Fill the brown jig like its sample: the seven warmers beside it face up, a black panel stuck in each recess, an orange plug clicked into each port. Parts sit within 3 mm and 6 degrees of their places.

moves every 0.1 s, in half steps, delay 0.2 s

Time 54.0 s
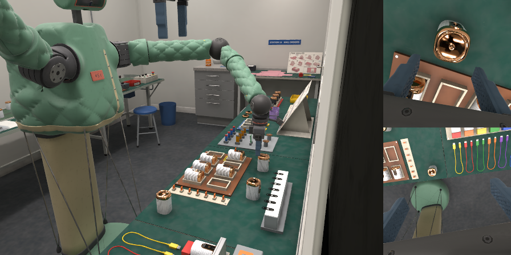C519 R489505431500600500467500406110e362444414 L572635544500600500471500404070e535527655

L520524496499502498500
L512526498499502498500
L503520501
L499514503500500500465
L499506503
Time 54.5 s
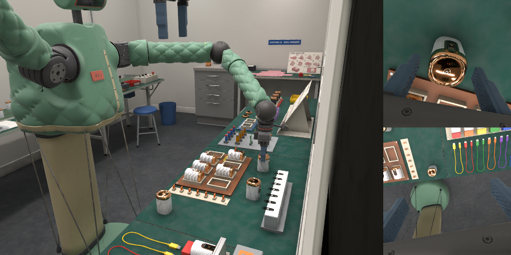C519 R489505431500600500467500406110e362444414 L577641542500600500469500405070e535531650

L499502503
hold
hold
hold
hold
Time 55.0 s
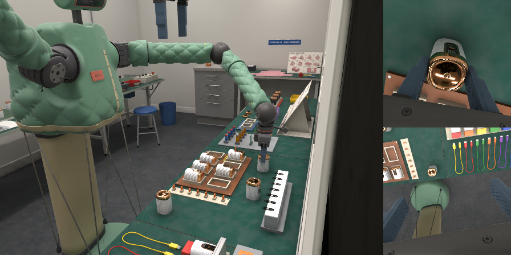C519 R489505431500600500467500406110e362444414 L577643542500600500469500405048e535532650

hold
hold
L499500503
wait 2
L499496503
L499492503500498500500
L499490503500482500500
L499492503500460500500
L497494503500434500500e501502485
L497496503500416500500
L498496501500406500500
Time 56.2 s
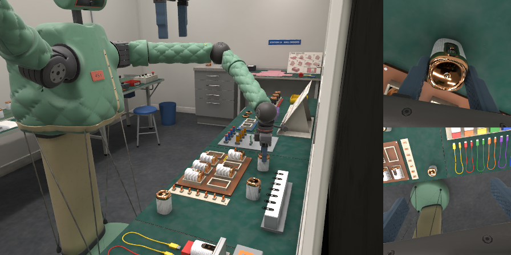C519 R489505431500600500467500406110e362444414 L577642542500600500489500401048e535532650

L501496502499404498500
L501496502499406498500e501504485
L499496503498406501500
L499496503498402501500
L499496504500404500500e501504485
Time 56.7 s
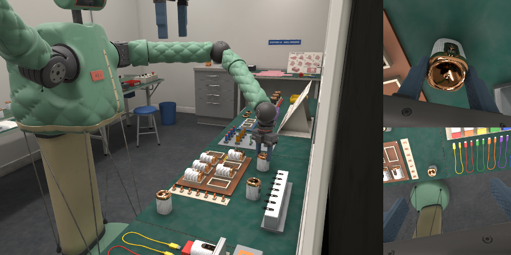C519 R489505431500600500467500406110e362443414 L577642542500600500574500432048e535530649

L499496503500406500500
L498496501500408500500
L499498503500422500500
L499496503500444500500
L499498503500470500500
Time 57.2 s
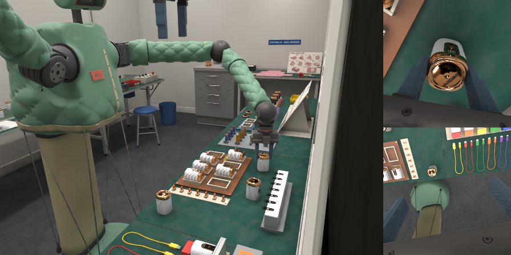C519 R489505431500600500467500406110e362443414 L577642542500600500600500502048e535530649

L499502503
L499504503
L499502503500500500518
hold
hold
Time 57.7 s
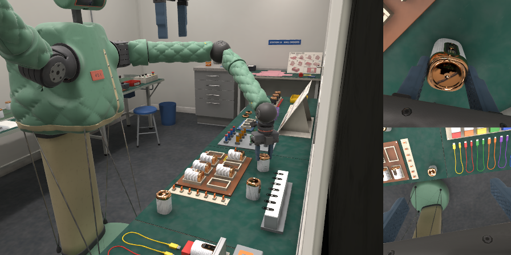C519 R489505431500600500467500406110e362443414 L577643542500600500598500521048e535530648

hold
hold
L497498503
hold
hold
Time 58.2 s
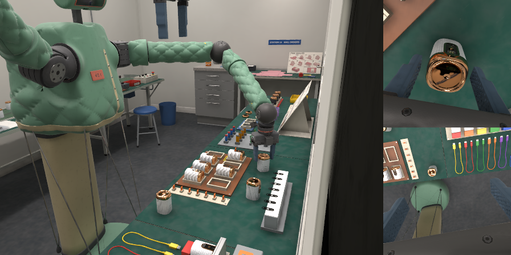C519 R489505431500600500467500406110e362443414 L577643542500600500598500521066e535530648

hold
L499496503496500499504
L497494505491500497500e499506509
L497494511484500495500
L497492516475500495500
L495490518468500494500
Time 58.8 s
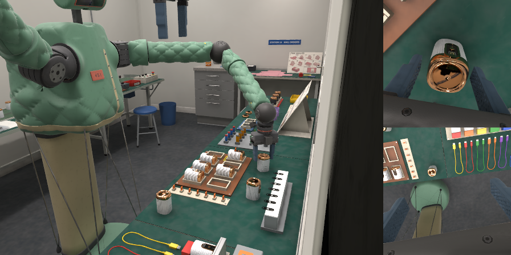C519 R489505431500600500467500406110e362443414 L577643543501600497598500521070e535530650

L494490521464500493500
L494490521463500491500
L494490521462500493500
L496486520462500493500
L496486520461500492500e474532568
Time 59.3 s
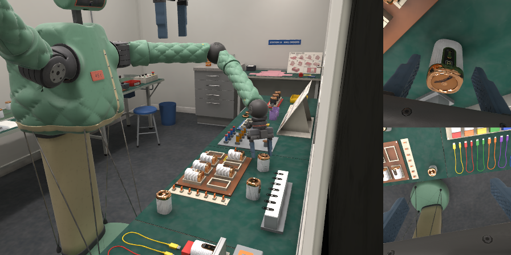C519 R489505431500600500467500406110e362444414 L576641547508594467598499521070e530535675

L495486523461500492500e471534566
L493486523464502493500
L492486521464502493500
L494484521464500493500
L494486521466500492500
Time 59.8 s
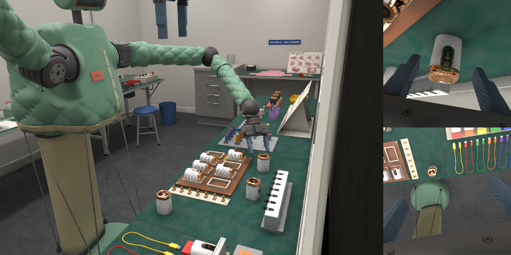C519 R489505431500600500466500406110e362444414 L575638552512579441598500521070e523541691

L495486518470500493500
L496490512477500495500
L496492508487500498500
hold
hold
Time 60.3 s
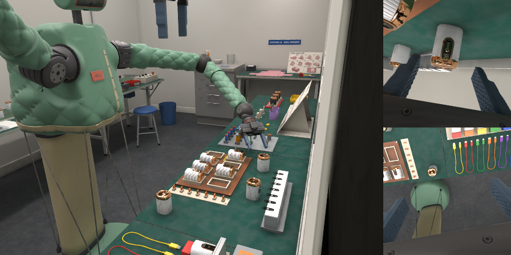C519 R489505431500600500466500406110e363444414 L574635557517560421598500520070e513553705

hold
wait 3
L496496499
L495496497
hold
L497496499
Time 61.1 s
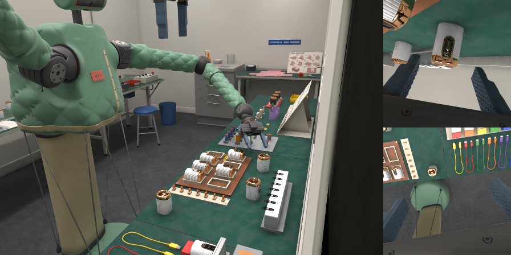C519 R489505431500600500467500406110e363444414 L574635557517558420598500520070e512555706

hold
hold
L498508494497498499500
L500522487
L501532479500498500500
L505532469
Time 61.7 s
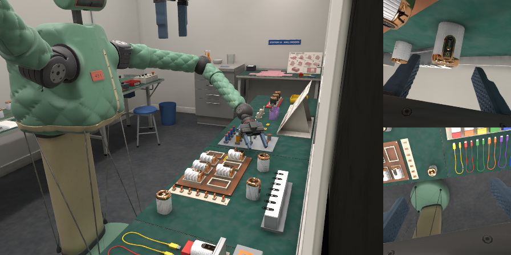C519 R489505431500600500467500406110e363444414 L574637556517557420598500521070e513556704

L505530458
L506526454
L506516454
L507508462500500500465
L503502476
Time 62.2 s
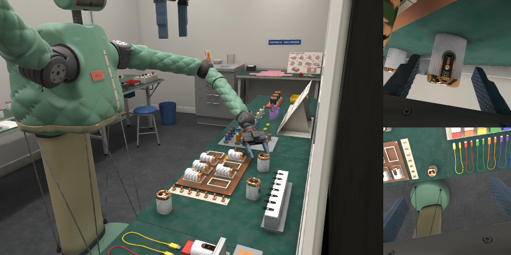C519 R489505431500600500467500406110e363444414 L576645547517557420598500521070e517560696

L499498485
hold
L497496499
hold
hold
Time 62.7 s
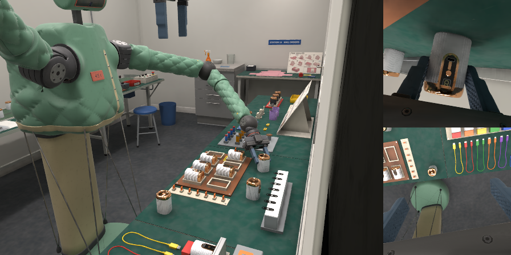C519 R489505431500600500467500406110e362444414 L577646541517557420598500521048e519561690

L498496501
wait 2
L496488501504500499500e511482484
L496476501509500501500e518458479
L493460504516498503500e522440478
L488452508525496505500e520438483
L482444514530490507500e517436486
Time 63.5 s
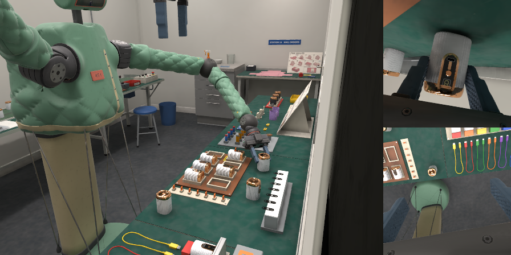C519 R489505431500600500467500406110e362443413 L577643541517561422598500522048e522551688

L473444521532486508500e513440487
L467452528532482508500e510444491
L464460531531480511500
L462468531532478513500
L462468531532478513500
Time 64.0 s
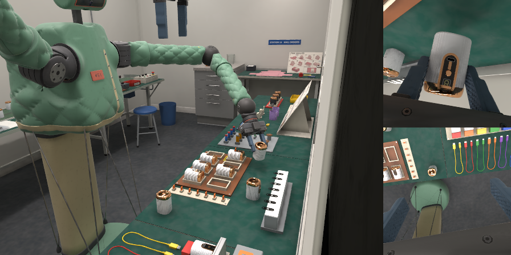C519 R489505431500600500467500406110e362444414 L572632546520578441595500531048e524537688

L459474530530480515500
L457478529528480516500
L456484531529480518500e513468468
L456488531529480518500e513472464
L457492531528480520500e513478464
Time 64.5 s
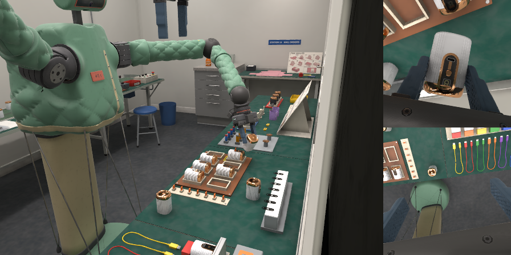C519 R489505431500600500467500406110e363444414 L562625554518594471586500551048e526525685

L455498529528478520500
L457498529526478521500
L453506530525480524500
L453508530525480524500
L453510530523480524500
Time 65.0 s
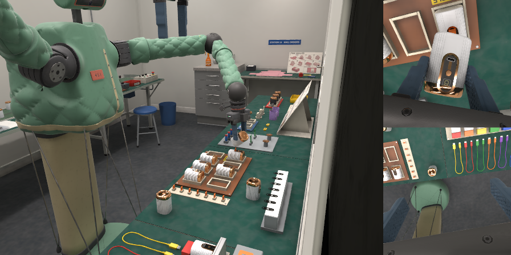C519 R489505431500600500467500406110e363443413 L552624561506600494576499565048e528521680

L454516528521478525500
L454520528521478527500e511516469
L454526528521480527500e512520465
L454528528519480527500
L454532528517480526500
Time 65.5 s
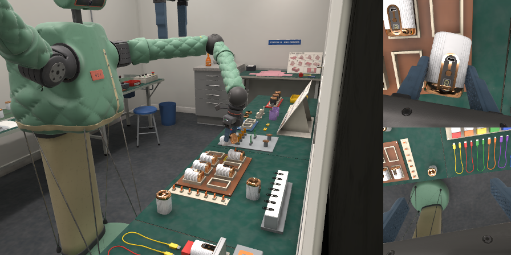C519 R489505431500600500467500406110e363443413 L539629569480597515561500579048e530523673

L456534525517478526500
L457536523515480527500
L464530520512484523500
L473522515508490516500
L484512509505494509500
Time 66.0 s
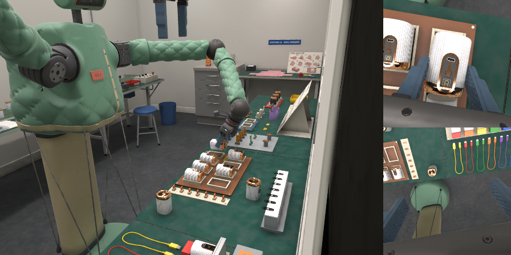C519 R489505431500600500467500406110e362443413 L529637574457587523547500588048e531530672

L491504505
L497498503501498502500
hold
hold
hold
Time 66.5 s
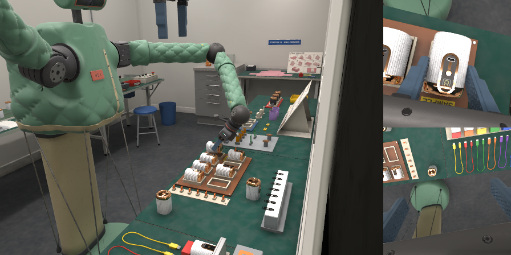C519 R489505431500600500467500406110e362443413 L525641576448582524541500591048e530534672

hold
L499498503
L501498504
hold
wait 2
L499504503
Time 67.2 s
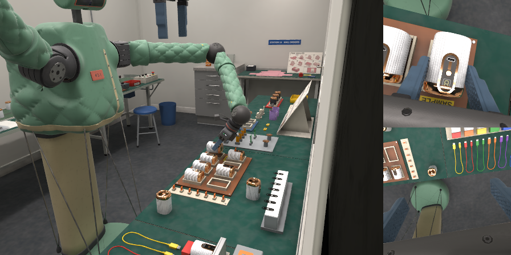C519 R489505431500600500467500406110e362443413 L525641576448582524541500591048e530534672

L499512503499500498500
L499518503
L499518503
L499518503
L499516503
L499510503
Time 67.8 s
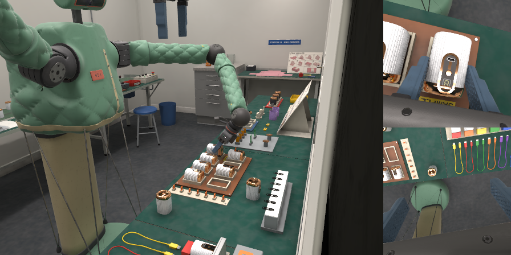C519 R489505431500600500467500406110e362443413 L526644576449582524541500591048e531536671

L499506503499500498514
hold
hold
L501500502
hold
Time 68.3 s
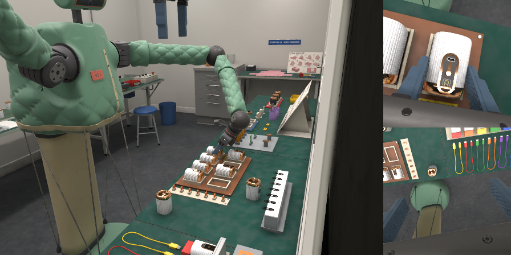C519 R489505431500600500467500406110e362443413 L525648576449583523541500591056e531538671

hold
hold
L499488503497500497500e501494497
L499476503495500491500e501482502
L502456499492500484500
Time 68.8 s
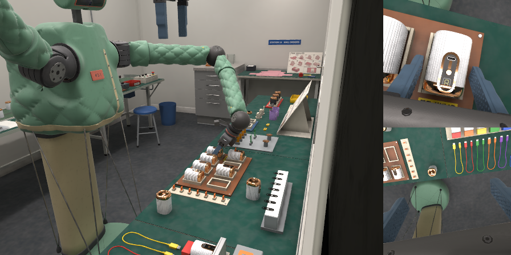C519 R489505431500600500467500406110e362443413 L526647576450583523541500591062e531537671

L503438497490500476500
L508428491486500471500
L513430481486500471508
L520444458487502475500
L527466434489504480500
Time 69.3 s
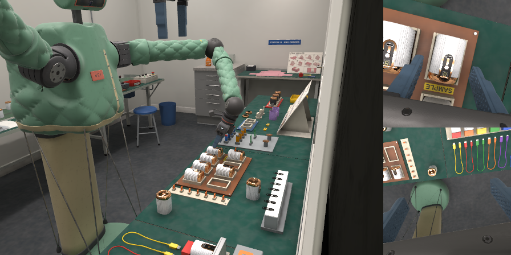C519 R489505431500600500467500406110e362444414 L527634575466593515541500591062e529528677

L532488412493506485500e524494420
L536500398494506489500e528504394
L536504391495506491500
L536504391495506491500
L535504394495506491500
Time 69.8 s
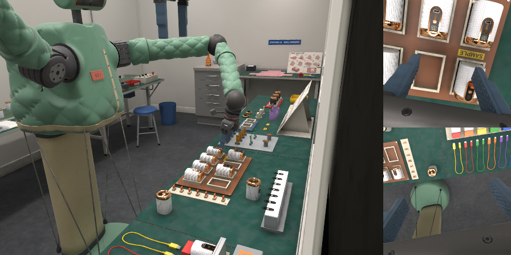C519 R490505431500600500467500406110e363443414 L536629553481598510545500589070e532522666

L535504394494506489500
L535506396494506489500e508518390
L538504393493506492500
L538504391493506492500
L538504393492506490500
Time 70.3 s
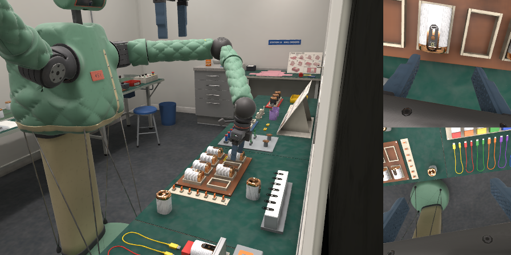C519 R489505431500600500467500406110e362443414 L545631525489599507550500587070e536526640

L537506393494508489500
L535504396495506491500
L533502403493506492500
L530502417493504492500
L520502445496504493500
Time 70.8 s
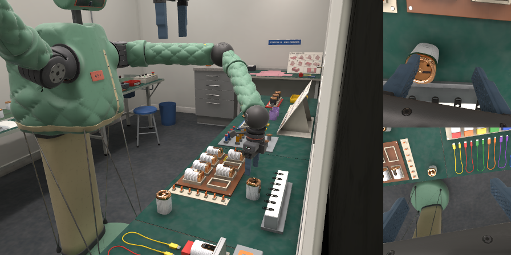C519 R489505431500600500467500406110e362443414 L556633496496600502555500584070e535531614

L512500467
L506498487
hold
hold
hold
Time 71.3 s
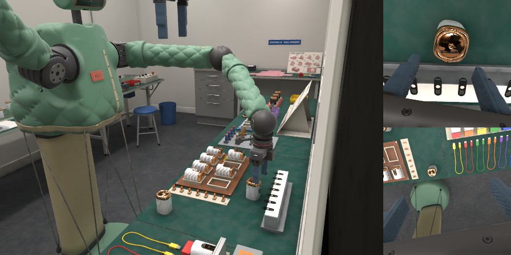C519 R489505431500600500467500406110e362443414 L560634484500600500557500582070e532534601

L492502507500498500500
L483508512500496500500e497508497
L480514517
L480520517500496500500
L483524514
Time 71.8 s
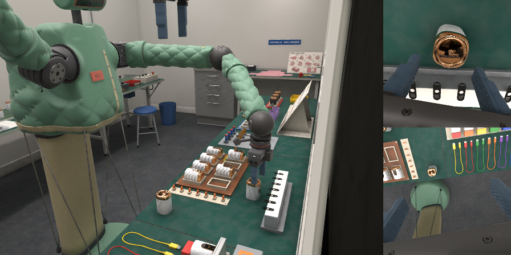C519 R489505431500600500466500406110e362443414 L558635485500600500555500583070e533534602

L489526510
L495520504
L497516503500498500465
hold
L499500503
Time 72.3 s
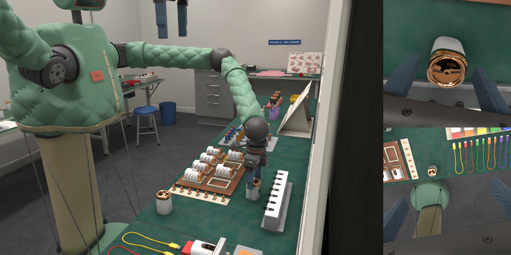C519 R489505431500600500467500406110e362443414 L555642487500600500554500584070e533536603

L499498503
hold
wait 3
L499492503
L499488503497504499500
L499490503497520499500
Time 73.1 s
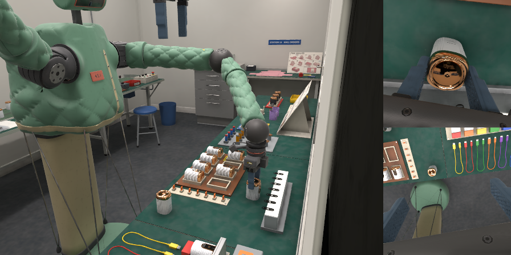C519 R489505431500600500467500406110e363443414 L555643488500600500553500585048e533537603

L497494503500540500500
L497496503500564500500
L498494501500584500500
L499496503500594500500
L499496503500596500500e495512485
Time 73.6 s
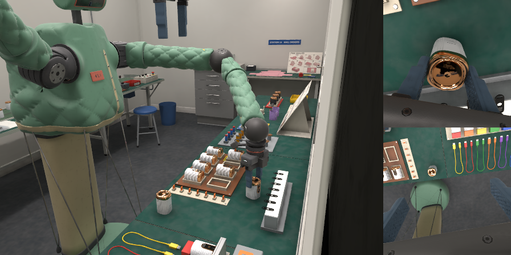C519 R489505431500600500467500406110e362443414 L555642488500600500580500560048e533537604

L499496503499594498500
L500494500499596498500
L499496503500598500500
L499496503500596500500
L499496503500596500500
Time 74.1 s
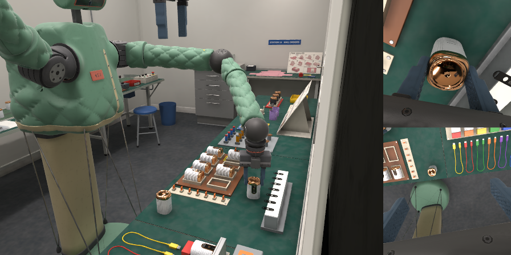C519 R489505431500600500467500406110e362443414 L555642487500600500597499478048e533538604

L499496503500594500500
L499496503500578500500
L497498503500556500500
L497500503500528500500
L499502503500510500500
